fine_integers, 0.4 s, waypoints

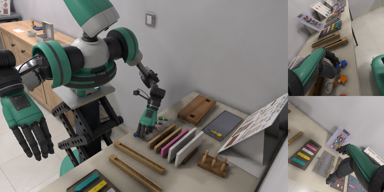R 415 -435 316, 0 0 -100, 100 0 0, 96, tips 15 -12 123, 21 106 124, 4 106 125, -13 107 122, -28 104 102. L 372 42 17, -5 -11 -99, -43 90 -8, 8, tips 15 -35 124, 24 -58 125, 7 -57 125, -10 -42 56, -22 -41 51. Base. Camera 902 -585 738, -55 65 -52, 74 67 6
41491,-43521,31616,-22202,-22212,1,9600,1494,-1204,12306,2111,10565,12424,395,10633,12532,-1254,10668,12163,-2814,10436,10223,37249,4211,1660,6653,-29863,1541,790,1502,-3461,12359,2389,-5768,12511,676,-5734,12505,-1038,-4236,5602,-2186,-4149,5070,0,0,0

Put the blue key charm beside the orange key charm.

41504,-43534,31607,-22204,-22213,0,9600,1492,-1200,12307,2113,10562,12425,393,10631,12533,-1256,10666,12164,-2815,10434,10224,37249,4211,1666,6654,-29863,1542,1468,1487,-3172,12381,2408,-6092,12522,673,-6071,12518,-1060,-4258,5577,-2146,-4148,5064,0,0,0
